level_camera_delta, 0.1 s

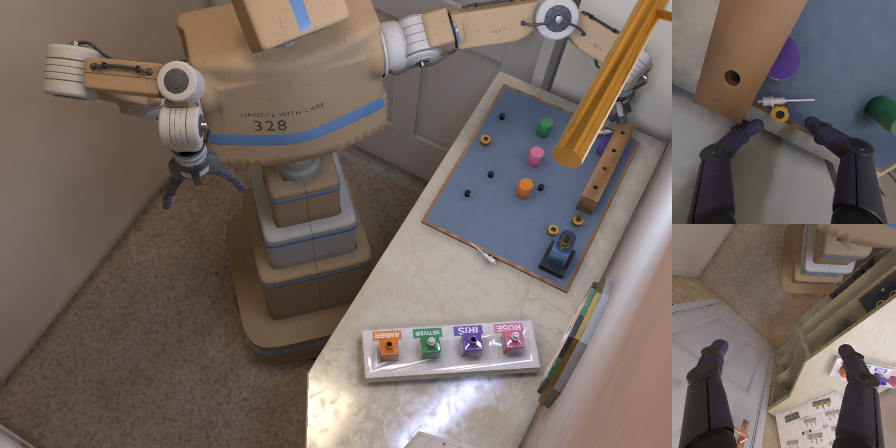R -287 1361 798, 0 100 0, 97 0 24, 126, tips 0 -74 146, 0 74 147. L 630 1678 1195, -1 99 11, -100 -1 -8, 47, tips 0 32 146, 0 -32 146. Base. Camera 2571, -2 88 47, 100 2 0

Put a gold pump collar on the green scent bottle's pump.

R500500500i500500500 L506508499500501499501t500500500i500500500 B500500500
